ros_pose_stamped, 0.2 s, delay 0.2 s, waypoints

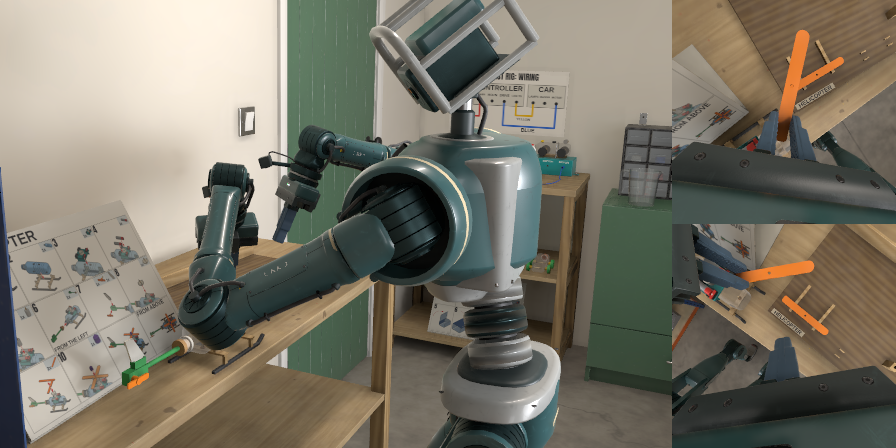R 431 -122 1039, 27 28 -92, 72 -69 1, 0. L 481 8 995, 25 -30 -92, -75 -67 1, 17. Base. Camera -267 1161 1423, 39 -89 -24, -91 -41 2
right_pose: {position: {x: 0.4308, y: -0.1216, z: 1.0385}, orientation: {x: -0.901, y: -0.385, z: -0.184, w: 0.075}}
right_gripper: {position: 0.0000}
left_pose: {position: {x: 0.4805, y: 0.0080, z: 0.9950}, orientation: {x: 0.894, y: -0.399, z: 0.181, w: 0.088}}
left_gripper: {position: 0.0171}
base: {forward: 0.0000, left: 0.0000, turn_left: 0.000}

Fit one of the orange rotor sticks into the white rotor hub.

right_pose: {position: {x: 0.4307, y: -0.1214, z: 1.0386}, orientation: {x: -0.900, y: -0.389, z: -0.184, w: 0.076}}
right_gripper: {position: 0.0001}
left_pose: {position: {x: 0.4292, y: 0.0622, z: 1.0438}, orientation: {x: 0.968, y: -0.164, z: 0.187, w: 0.042}}
left_gripper: {position: 0.0124}
base: {forward: 0.0000, left: -0.0001, turn_left: 0.000}
